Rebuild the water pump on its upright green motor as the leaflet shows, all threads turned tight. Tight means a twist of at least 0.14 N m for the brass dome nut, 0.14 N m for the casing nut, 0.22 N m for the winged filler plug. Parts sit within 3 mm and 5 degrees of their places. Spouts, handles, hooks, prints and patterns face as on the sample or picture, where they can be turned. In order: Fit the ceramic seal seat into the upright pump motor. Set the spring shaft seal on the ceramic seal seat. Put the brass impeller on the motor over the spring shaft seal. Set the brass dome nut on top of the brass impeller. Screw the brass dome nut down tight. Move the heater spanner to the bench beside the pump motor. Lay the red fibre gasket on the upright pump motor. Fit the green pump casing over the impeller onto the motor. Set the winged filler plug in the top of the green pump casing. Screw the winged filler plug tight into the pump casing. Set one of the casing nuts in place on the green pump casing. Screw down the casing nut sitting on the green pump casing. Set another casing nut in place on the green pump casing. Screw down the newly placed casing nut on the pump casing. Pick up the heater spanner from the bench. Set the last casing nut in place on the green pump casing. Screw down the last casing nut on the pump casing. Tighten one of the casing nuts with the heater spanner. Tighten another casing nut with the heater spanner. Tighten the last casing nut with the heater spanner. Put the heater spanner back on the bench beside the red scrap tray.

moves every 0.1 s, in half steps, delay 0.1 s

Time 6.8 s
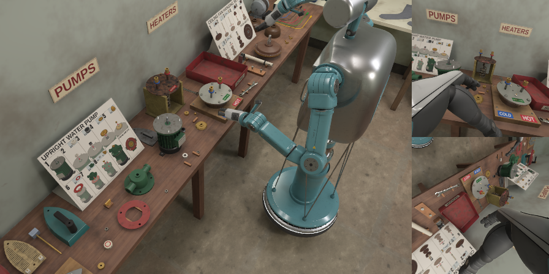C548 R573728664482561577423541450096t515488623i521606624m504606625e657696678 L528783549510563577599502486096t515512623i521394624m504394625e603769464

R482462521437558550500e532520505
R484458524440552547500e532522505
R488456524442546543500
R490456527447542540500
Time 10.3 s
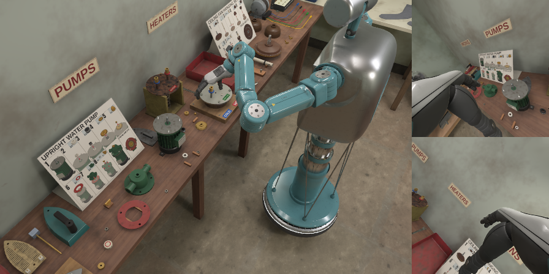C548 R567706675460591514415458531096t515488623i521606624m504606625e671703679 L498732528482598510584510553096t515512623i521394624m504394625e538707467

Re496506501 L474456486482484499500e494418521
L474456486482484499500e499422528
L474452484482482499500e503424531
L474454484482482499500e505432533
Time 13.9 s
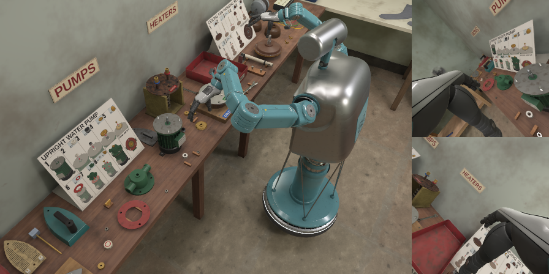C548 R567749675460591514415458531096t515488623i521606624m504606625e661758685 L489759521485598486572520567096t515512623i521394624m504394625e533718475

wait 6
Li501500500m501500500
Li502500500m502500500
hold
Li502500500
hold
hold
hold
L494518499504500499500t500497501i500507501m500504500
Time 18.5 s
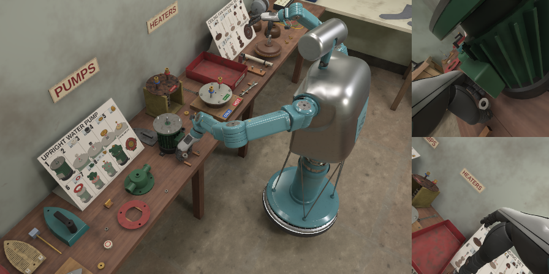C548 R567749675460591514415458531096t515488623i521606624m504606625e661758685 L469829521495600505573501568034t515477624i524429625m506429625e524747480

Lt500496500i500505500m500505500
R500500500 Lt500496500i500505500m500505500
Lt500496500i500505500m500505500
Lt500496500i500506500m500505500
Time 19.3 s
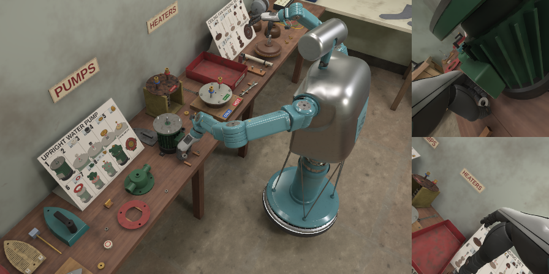C548 R567749675460591514415458531096t515488623i521606624m504606625e661758685 L469829521495600505573500568020t515471625i524438626m506435625e524747480

hold
Lt501493498i499504499m500503499
hold
L502504500498500500500
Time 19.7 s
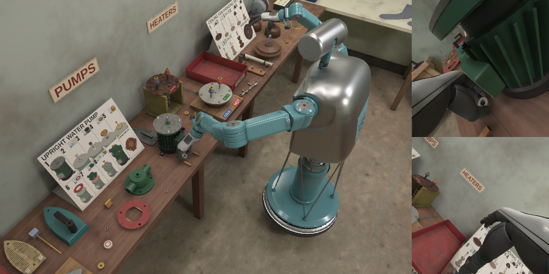C548 R567749675460591514415458531096t515488623i521606624m504606625e661758685 L469829521495600505573500568019t515470624i524438625m506435625e524747480

hold
hold
L500496500
L500486500
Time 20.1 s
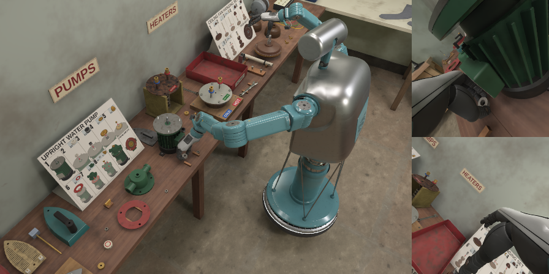C548 R567749675460591514415458531096t515488623i521606624m504606625e661758685 L469829521495600504574501568018t515470624i524438626m506435625e524747481

L502468498
L507448497
L509420493e515464470
L511394494
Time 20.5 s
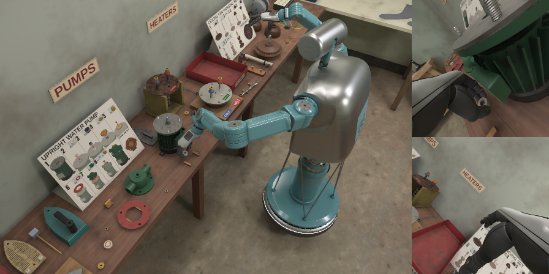C548 R567749675460591514415458531096t515488623i521606624m504606625e661758685 L470821520495600504573501568018t515470624i523438626m506435625e525745478

L509376495
L502370500
L493374507500504498500e509458493
L483382515500512498500e503460505
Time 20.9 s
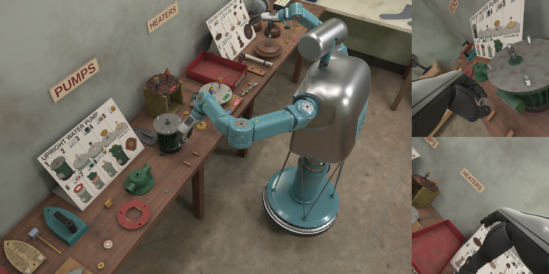C548 R567749675460591514415458531096t515488623i521606624m504606625e661758685 L471794520495600505574501568018t515470624i523438626m506435625e529737472

L471402526500532500500e505468505
L462426532500552500500e504478503
L455438539500562500500
L450440545500566500500
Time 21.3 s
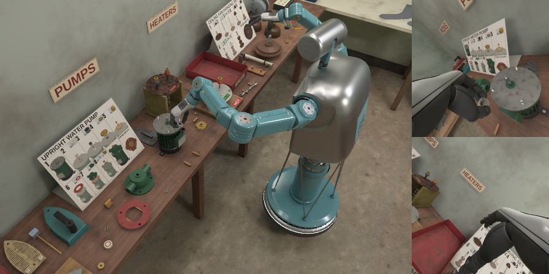C548 R567749675460591514415458531096t515488623i521606624m504606625e661759685 L465775526497600506589500545018t515470624i523438626m506435625e530730472

L450444545500566500500
L450450545500564502500
L453472541500560502500
L460498534500554502500
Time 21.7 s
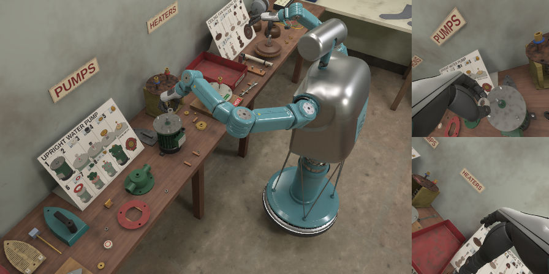C548 R567749675460591514415458531096t515488623i521606624m504606625e661758685 L454763535500600507600500499018t515470624i523438626m506435625e528728477

L474538522500534500500e491514515
L488564510e496518501
L496554501
L498528498
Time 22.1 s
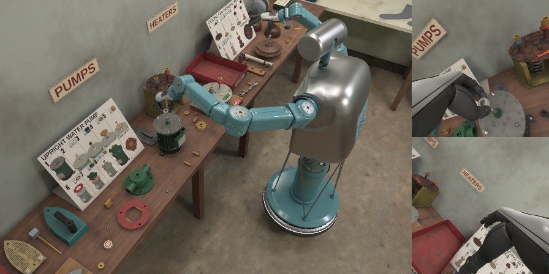C548 R567749675460591514415458531096t515488623i521606624m504606625e661758685 L450772540502600506598499478018t515470624i523438626m506435625e526730481

L500510500
hold
hold
hold
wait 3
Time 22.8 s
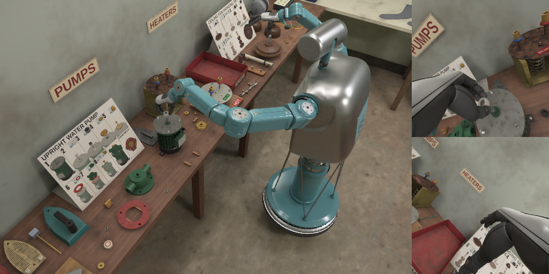C548 R567749675460591514415458531096t515488623i521606624m504606625e661758685 L449774540502600506598500479018t515470624i523438626m506435625e525731481

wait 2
L504510499
L507518497
L505520497
L502516500
L500514500
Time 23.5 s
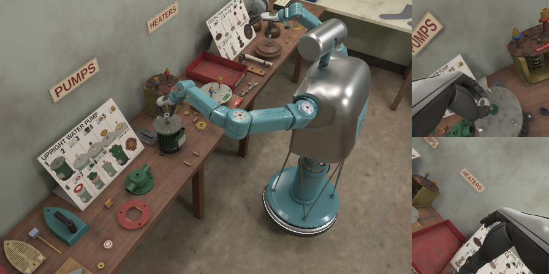C548 R567749675460591514415458531096t515488623i521606624m504606625e661759685 L450777539502600506598500479018t515470624i523438626m506435625e526732479

L500512500
hold
L500502500
hold
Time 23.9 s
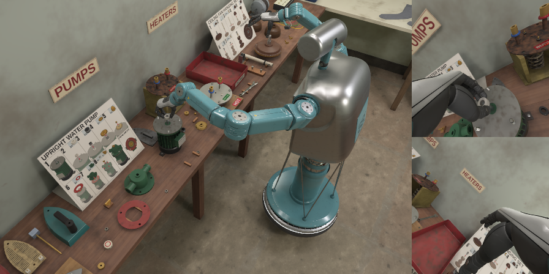C548 R567749675460591514415458531096t515488623i521606624m504606625e661758685 L450779539502600506598500479018t515470624i523438626m506435625e526733479

hold
Lt500497500i500502500m500502500
Lt500501500i500501500m500501500
Li500499500m500499500
Lt500502500i500498500m500498500
Lt500502500i500497500m500497500
Lt500503500i500497500m500497500
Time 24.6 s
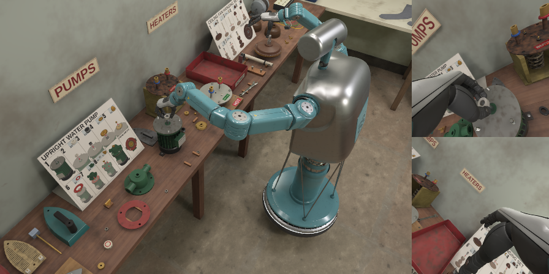C548 R567749675460591514415458531096t515488623i521606624m504606625e661759685 L450779539502600506598500479021t515471624i524437626m506434625e526733479

Lt500503500i500495500m500497500
Lt500503500i500495500m500499500
hold
hold
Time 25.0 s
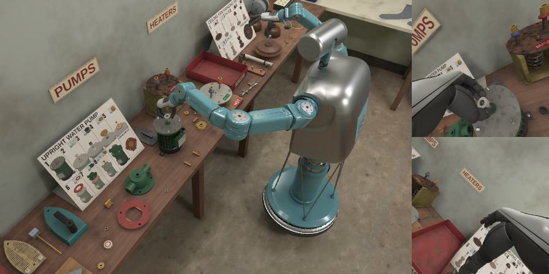C548 R567749675460591514415458531096t515488623i521606624m504606625e661759685 L450779539502600506598500479028t515474624i524432626m507431625e526733479

hold
hold
L500498500497500504500
L498494500490500509500
L498488500488500510500
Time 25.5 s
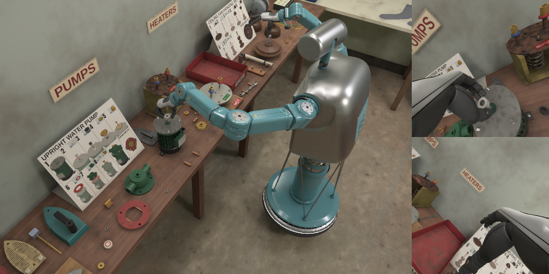C548 R567749675460591514415458531096t515488623i521606624m504606625e661759685 L450779539501600506598501479030t515475624i524430626m507431625e526733479

L500484500
L500486500
L500490500
L500494500
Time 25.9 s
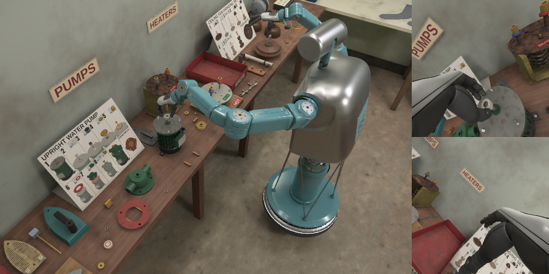C548 R567749675460591514415458531096t515488623i521606624m504606625e661758685 L450776539496600501598504479030t515475624i524430626m507431625e526732480

hold
hold
Lt500497500i500505499m500502500
Lt500491500i500510499m500508500
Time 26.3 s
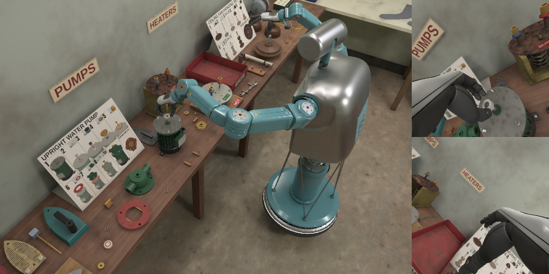C548 R567749675460591514415458531096t515488623i521606624m504606625e661759685 L450776539496600501598504479030t515475624i524430626m507431625e526732480

Lt500489500i500512499m500511500
Lt500497500i500501500m500501500
Lt501492498i499503499m500503499
Lt500498500i500502500m500504500
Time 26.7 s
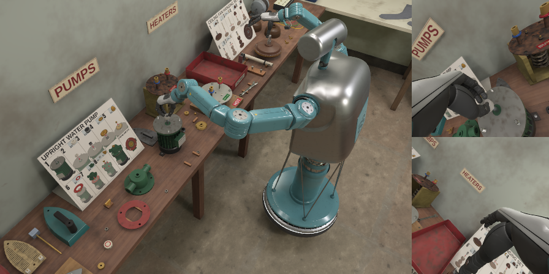C548 R567749675460591514415458531096t515488623i521606624m504606625e661759685 L450776539496600501598504479014t515467624i524439625m507438625e526732480

Lt500497500i500502500m500503500
Lt501493498i500504499m500504499
Lt500499500i500502500m500501500
Lt500496499m500503499
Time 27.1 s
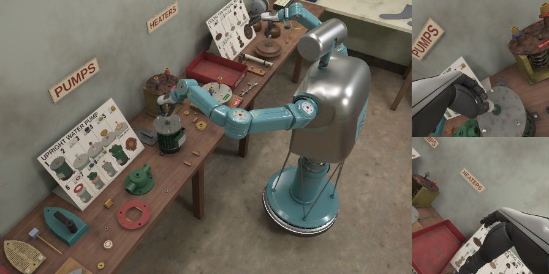C548 R567749675460591514415458531096t515488623i521606624m504606625e661759685 L450776539496600501598504479004t516461623i524443624m507442624e526732480

Lt499504502i500499501m500500501
Lt500499500i499500500m500501500
Lt501493498i499504499m499504499
Lt500501500i501500500m500500501
Lm500499501
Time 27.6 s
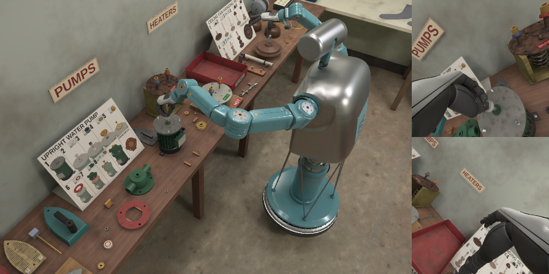C548 R567749675460591514415458531096t515488623i521606624m504606625e661759685 L450776539496600501598504479000t516459623i523445625m506445624e526732480

Li501498501
hold
hold
L500506500
L500512500
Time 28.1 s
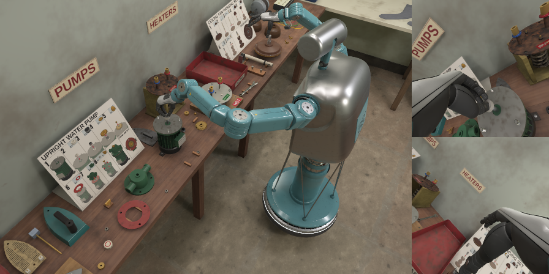C548 R567749675460591514415458531096t515488623i521606624m504606625e661759685 L450776539496600501598504479005t515463624i524443625m506443626e526732480

L500514500
L500520500
L500528500
L500536500t500502501i500497500m500496501
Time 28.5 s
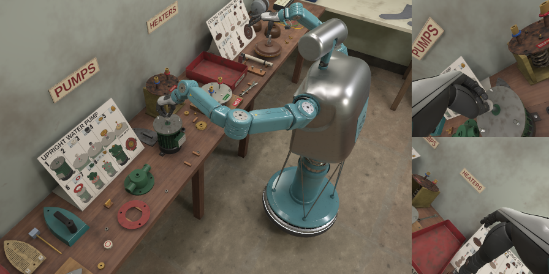C548 R567748675460591514415458531096t515488623i521606624m504606625e661758685 L450777539495600501598505479005t515464624i524443625m506445624e526732479

L500544500m500494502
L498550498497500495500t501502500m501491503
L498550498497500493500i500498500m501489505e495508507
L498552498497500491500t501498500i499500500m501491505e494506509
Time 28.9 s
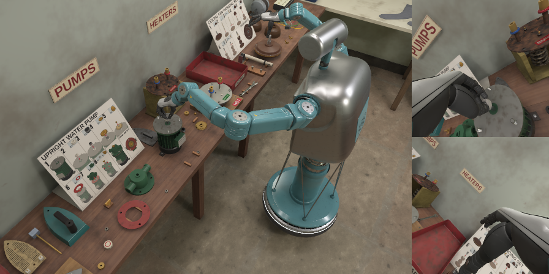C548 R568749675460591514415458531096t515488623i521606624m504606625e661759685 L450780539496600501598504479007t514465624i524440626m506447621e525734480

L498556498t502493499i499505499m500497503
L498556498499500494500t502486496i499508497m500500501
L498558498t503481494i498511497m500502501
L498562498t503481493m500502501
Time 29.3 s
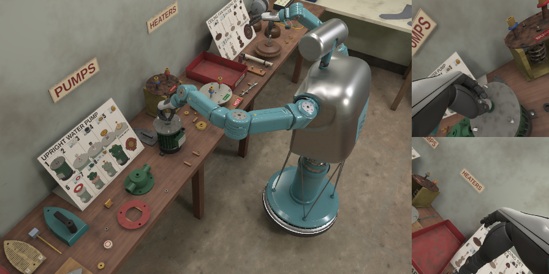C548 R568748675460591514415458531096t515488623i521606624m504606625e661759685 L450784539498600501598502479006t514464624i524441625m506446621e525734481

L498562498i498509497
hold
hold
hold
L498550498
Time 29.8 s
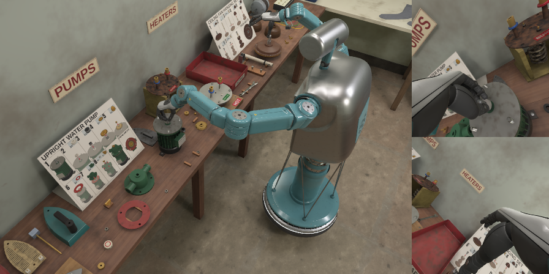C548 R568748675460591514415458531096t515488623i521606624m504606625e661759685 L450784539498600501598503479006t514465624i524442625m506447619e525735481

L498540498t502485495i499506498m500501502
L498530498t501495499i500502500m500500501
L500518498t500501500i500499500m500499500
L500508498
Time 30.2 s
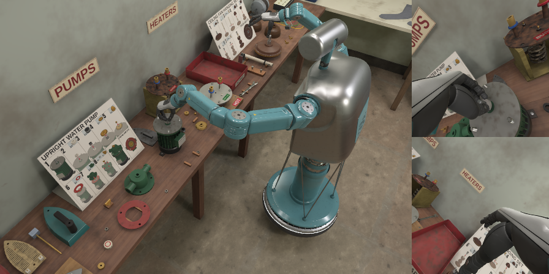C548 R568749675460591514415458531096t515488623i521606624m504606625e661759685 L450784539499600501598501479006t514465624i524441625m506447620e525734481

L500500498
L500496498
L500494500
L500494500
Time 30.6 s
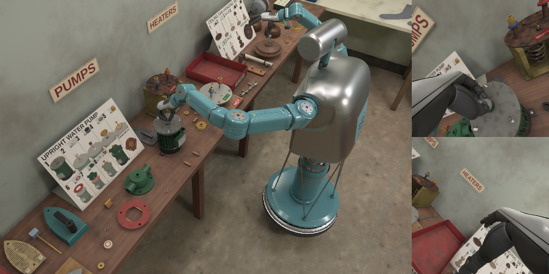C548 R567749675460591514415458531096t515488623i521606624m504606625e661759685 L450784539500600500598500479008t515466624i524440626m506446620e525734481

L500496500
hold
hold
hold
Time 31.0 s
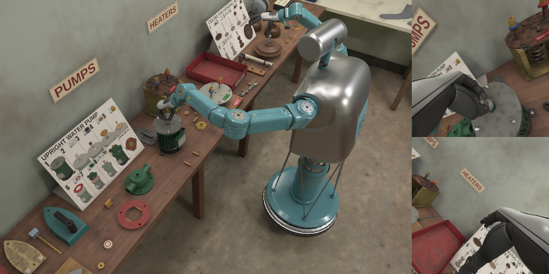C548 R567748675460591514415458531096t515488623i521606624m504606625e661758685 L450783539500600500598500479008t514466624i524441625m506446620e525734481

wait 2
Lt500507500i500494500m500493501
Lt500508500i500492500m500488504
Lm501487504
Lt501503500m501492504
Lt501501500
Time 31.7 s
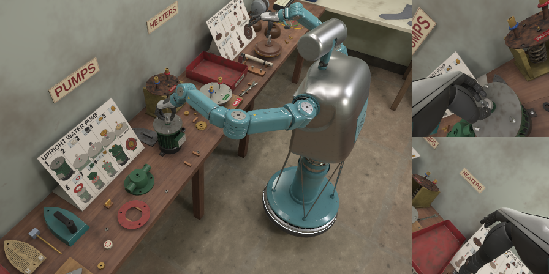C548 R567749675460591514415458531096t515488623i521606624m504606625e661758685 L450783539500600500598500479025t514474624i524433625m506434623e525734481

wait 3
L500502500t500495500i500504500m500504500
L502504502498498500500
Lt500495500i500505500m500504500
L500502500500500500500t500496500i500505500m500504500
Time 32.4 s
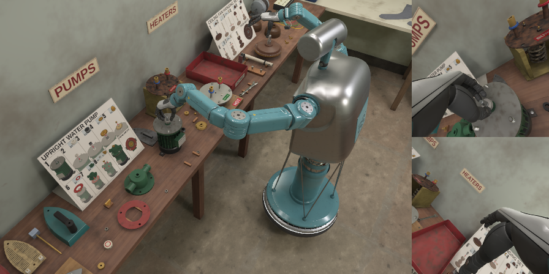C548 R567749675460591514415458531096t515488623i521606624m504606625e661759685 L450783539500600500598500479021t515471624i524435625m507435625e525734481

Lt500496500i500505500m500504500
Lt500500499i500501500m500500501
Lt500495498i500502499m500502499
hold
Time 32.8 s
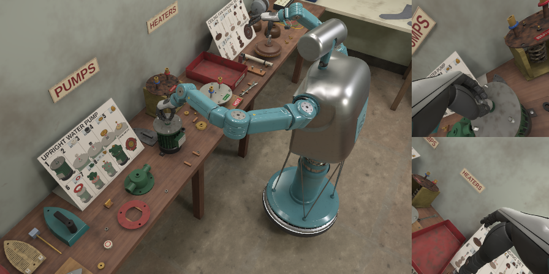C548 R567749675460591514415458531096t515488623i521606624m504606625e661759685 L450783539500600500598500479013t515467624i524440625m507438625e525734481

Lt500495499
Lm500502499
Lt500495499i499502500m499503499
Lt500495499
Lt501494498i499503499m500504498
L500500500t501492498i500503499m500505498
L500498500t501491498i500504499m500506498
L500496500t500490497
Lt500489496i499503499m500508497
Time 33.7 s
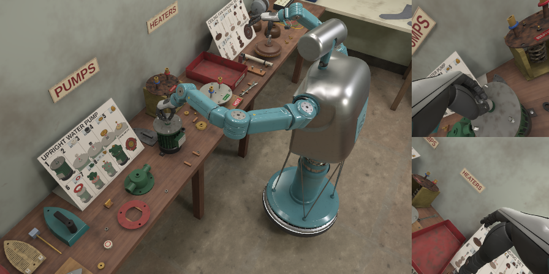C548 R567749675460591514415458531096t515488623i521606624m504606625e661759685 L450783539500600500598500479008t516464623i523443624m506439625e525734481

Lt500488496i499504499m500509497
Lt500491497i499503499m500508497
Lt500490497
Lt500491497m499507497
Li500502499
Lt500492498m499506498
L500498500t499493498i500501500
Lt499502501i500497501m500502500
L500498500
hold
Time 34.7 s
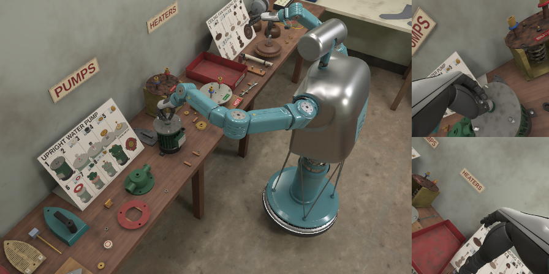C548 R567749675460591514415458531096t515488623i521606624m504606625e661759685 L450783539500600500598500479008t515465624i523444625m506439626e525734481

Lm501502499
L502504500
L502510500t500499500m500503499
L502514500m500503499
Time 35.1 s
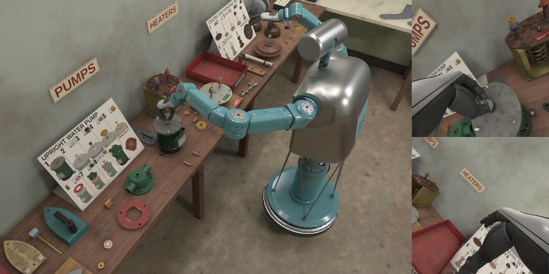C548 R567749675460591514415458531096t515488623i521606624m504606625e661759685 L450783539500600500598500479011t515466625i523441625m507439626e525734481

L502516500m500504499
L502522498m500504499
L502528498t500499499
L502534498
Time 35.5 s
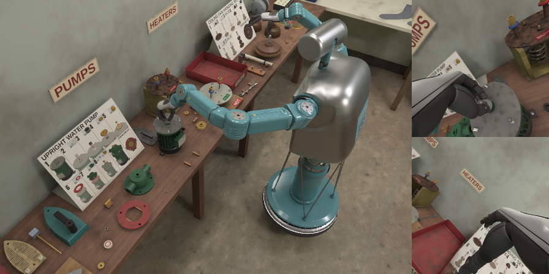C548 R567749675460591514415458531096t515488623i521606624m504606625e661758685 L450784539499600500598501479011t515466625i523441625m507440625e525734481

L502542498t501498499m499505499e498508502
L502548498i501501500e500506500
L502548498t501497499i500502499m499504498
L503542496t501491498i499505499m500506498
